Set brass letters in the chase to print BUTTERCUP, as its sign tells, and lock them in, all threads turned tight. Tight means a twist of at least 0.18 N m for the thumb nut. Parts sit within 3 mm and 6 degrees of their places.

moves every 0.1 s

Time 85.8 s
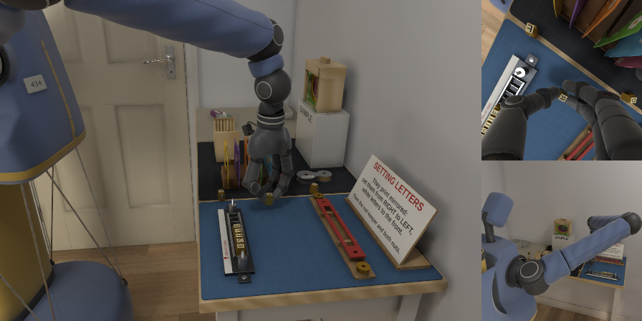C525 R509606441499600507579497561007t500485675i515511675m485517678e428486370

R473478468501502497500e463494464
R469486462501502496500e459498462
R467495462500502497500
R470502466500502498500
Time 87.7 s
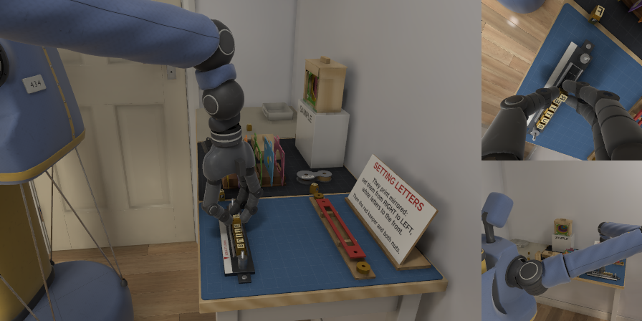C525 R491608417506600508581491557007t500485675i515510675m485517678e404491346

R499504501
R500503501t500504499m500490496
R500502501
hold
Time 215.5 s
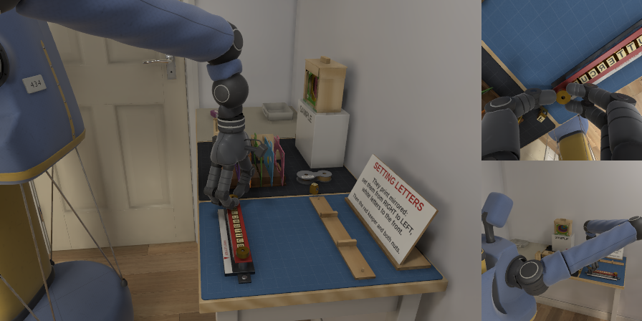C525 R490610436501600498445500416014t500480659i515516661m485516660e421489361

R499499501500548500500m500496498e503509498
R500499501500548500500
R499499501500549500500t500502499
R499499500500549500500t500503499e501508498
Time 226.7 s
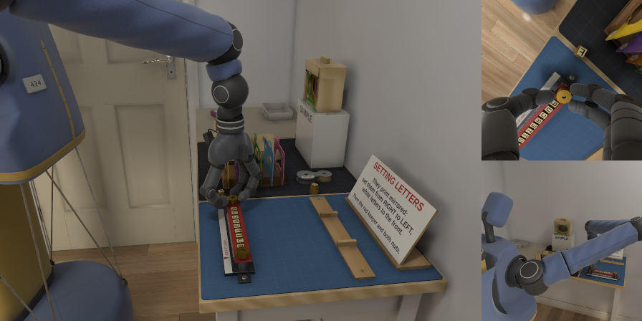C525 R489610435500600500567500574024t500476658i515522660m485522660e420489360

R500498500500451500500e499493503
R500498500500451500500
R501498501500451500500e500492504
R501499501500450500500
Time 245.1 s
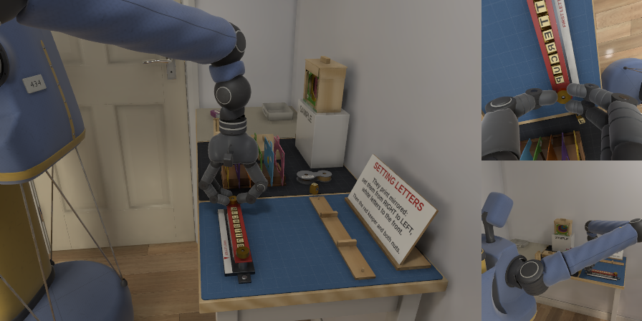C525 R490611436500600500404500527013t500482657i515517659m485517659e421492360

R499499500500549500500i500488494e500510496
R498499500500549500500t500514492i500487494m500488494
R498499500500549500500t500514493e499508495
R498499500501549500500
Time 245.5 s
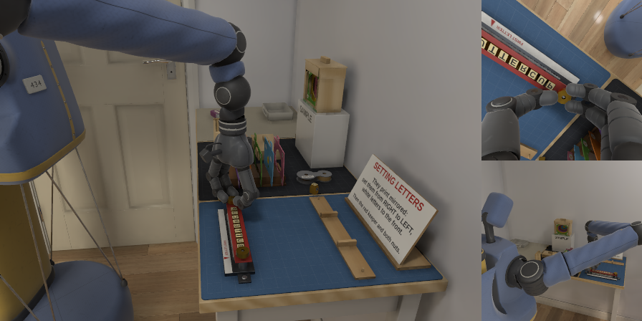C525 R490611435500600500446500584011t500483657i515516659m485517659e421495358

R498499501500549500500
R497499501500549500500e500510496
R498499501501549500500
R498499501501549500500e499508496
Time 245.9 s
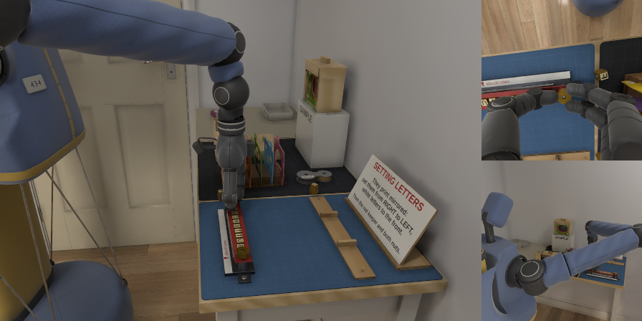C525 R490611435500600499506500600011t500483657i515516659m485517659e421498357

R498499502500550500500
R498499502500548500500t500513493i500489494e500501500
R498499502501547500500e498493501
R498499502501544500500i500489494m500487493e498492501
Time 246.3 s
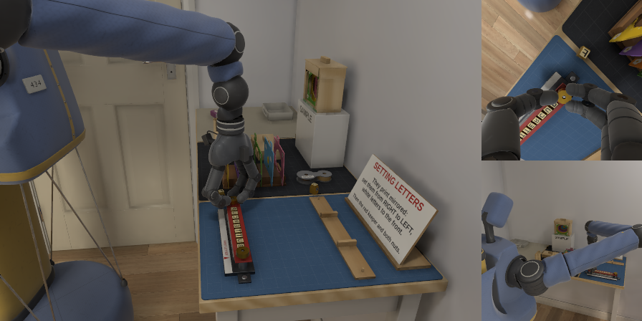C525 R489611435500600499576501565011t500483657i515516659m485517660e421498357

R499499502501537500500m500486493e498490502
R499499501500528499500e498491502
R500499500500519499500
R500499500501512500500
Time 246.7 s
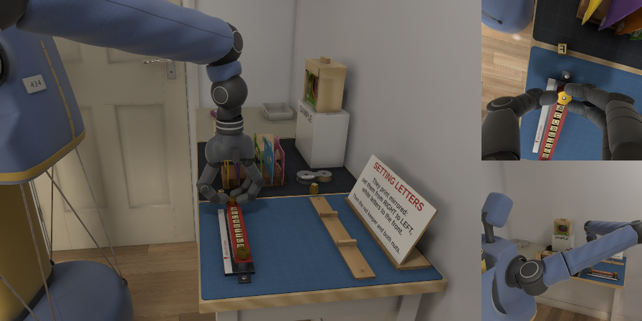C525 R489611436500600499596500529011t500483657i515513659m485519660e421494359

R500499499501506500500
hold
Ri500493495m500483492
hold
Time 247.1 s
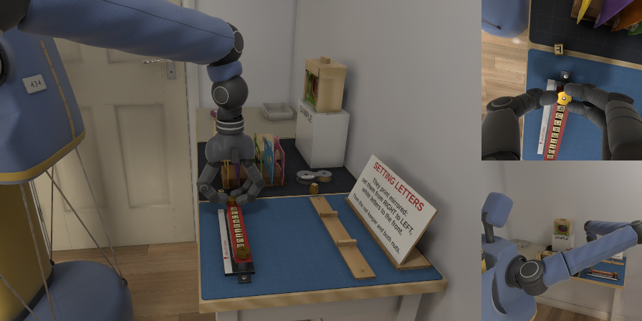C525 R489611436500600499597501524011t500483657i515513659m485519660e421494359

R500498499501503500500
R500498499501511499500
R500498499501518499500
R499498499501522500500t500514493i500493496m500482492e498504496
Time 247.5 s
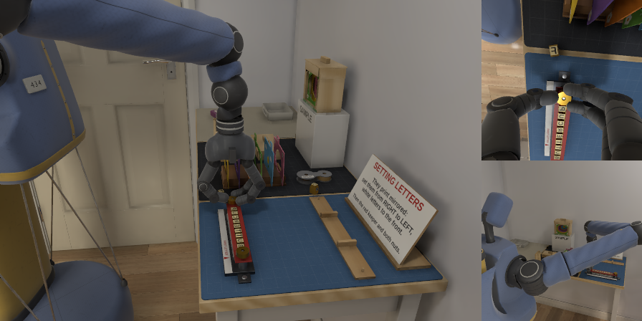C525 R489611436500600499599500510009t500483657i515511659m485519660e421495358

R499498498500522500500
R499498498500515500500
R499499497501508500500
R499499497
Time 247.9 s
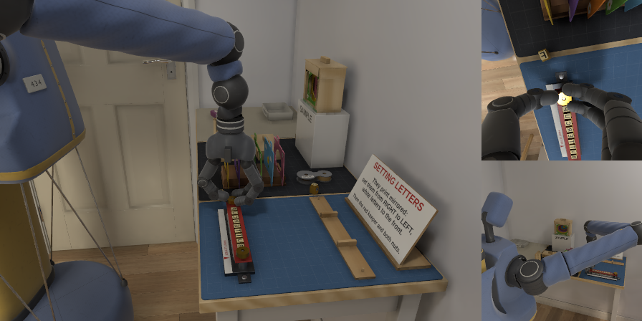C525 R489611437500600499599500490008t500484658i515510658m485520661e421495358

Rt500514492i500496498m500481490
hold
hold
Rt500509495i500498499m500487494
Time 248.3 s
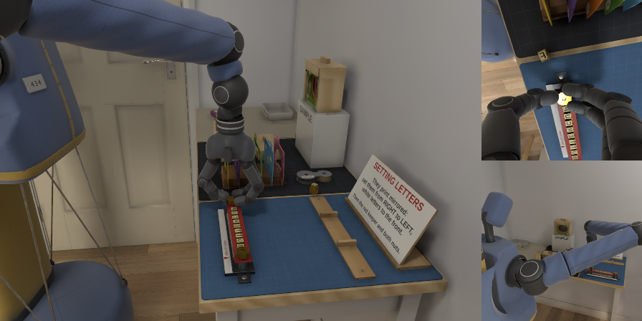C525 R489611437500600500599500488008t500484658i515510658m485519661e421496358

Rt500502499i500499500m500497499
Rt500499500i500501500m500501500
Rt500498500i500503500m500502500
Rt500497500i500504500m500503500
Rt500495500i500508500m500504499
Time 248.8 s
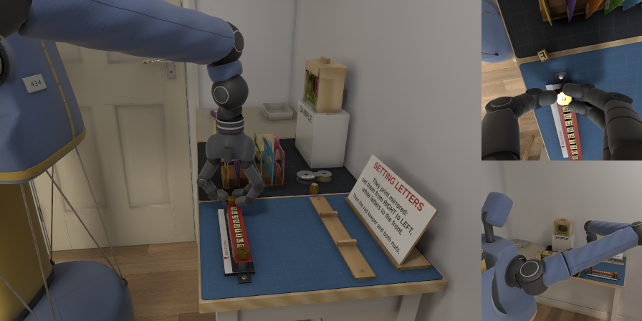C525 R489610437500600500599500488013t500481658i515511657m485522661e421496358

Rt500492501i500514502m500506499
Rt500495500i500515503m500504499
Ri500516505m500499500
Ri500516505
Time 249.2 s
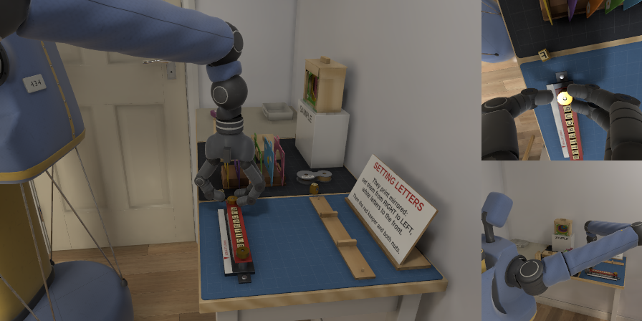C525 R489611436500600500599500488026t500475658i515521658m485527660e421496358

R500498498t500495500i500513503m500502500
R499494501t500492501i500506500m500506500e499494502
R499488502i500501500e498485505
R499480502i500499499e496479506
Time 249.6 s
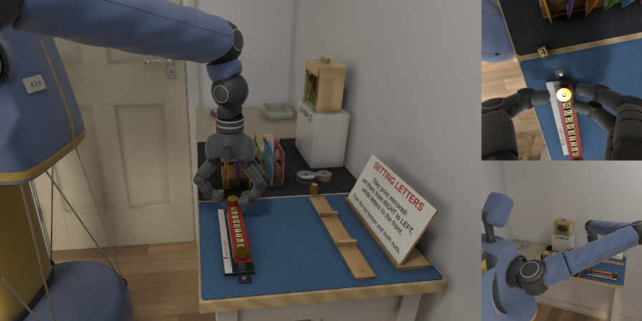C525 R489610436500600500599500488039t500470658i515533661m485529660e420492358

R499473502e494480504
R499464501
R499459501e491480502
R499459501e489468508
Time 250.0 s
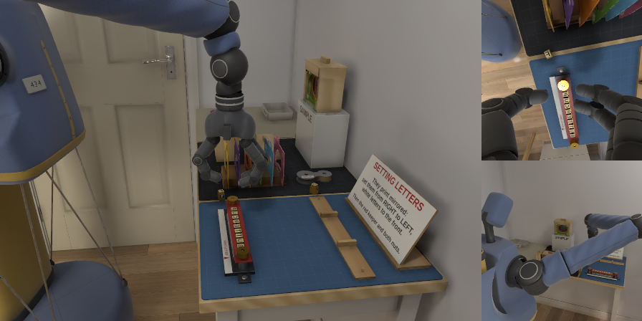C525 R489595436500600501599500488042t500467659i515532660m485531660e416483359

R499463501499500500500e490469509
R499470501e493481506
R500478501e496491502
R500486500
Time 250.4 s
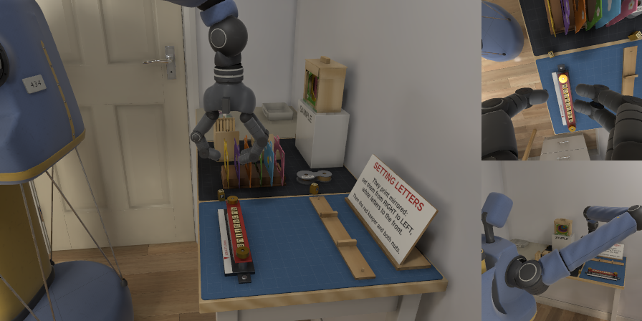C525 R489583436500600500599500488042t500467659i515532660m485531660e412473362

R500492501
R499496502
hold
hold
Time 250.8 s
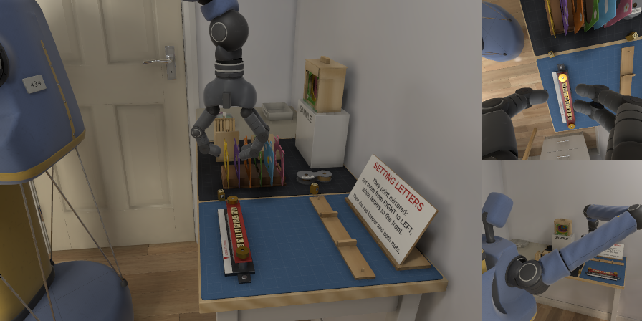C525 R489581436500600500599500488042t500467659i515532660m485531660e412472363

hold
hold
hold
hold
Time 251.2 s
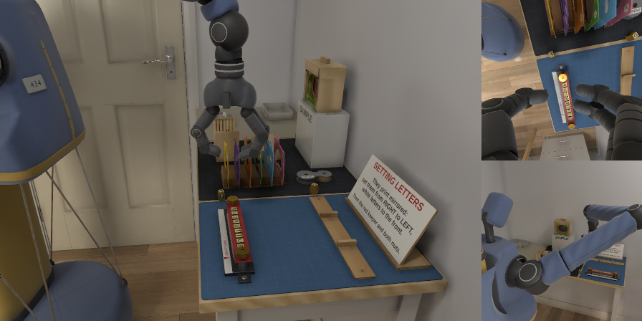C525 R489581436500600500599500488042t500467659i515532660m485531660e412472363

hold
hold
hold
hold
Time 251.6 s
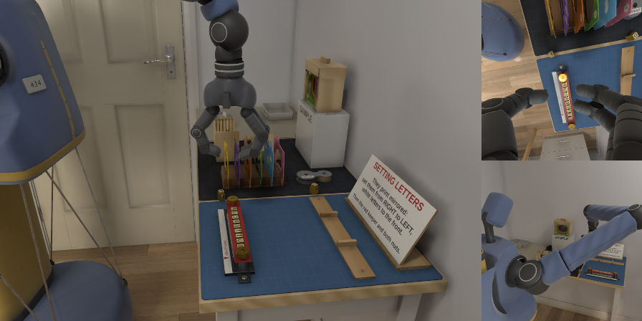C525 R489581436500600500599500488042t500467659i515532660m485531660e412472363

done
